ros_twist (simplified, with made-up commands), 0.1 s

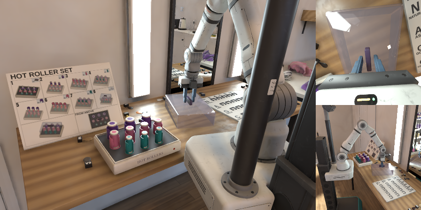R 531 48 88, 1 0 -100, -4 -100 0, 32. Base. Camera -446 467 533, 88 -23 -41, -24 -97 3

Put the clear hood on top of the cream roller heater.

twist: {linear: {x: 0.000, y: 0.000, z: 0.000}, angular: {x: 0.00, y: 0.00, z: 0.00}}
gripper: {position: 0.000}
cmd_vel: {linear: {x: 0.000, y: 0.000}, angular: {z: 0.00}}
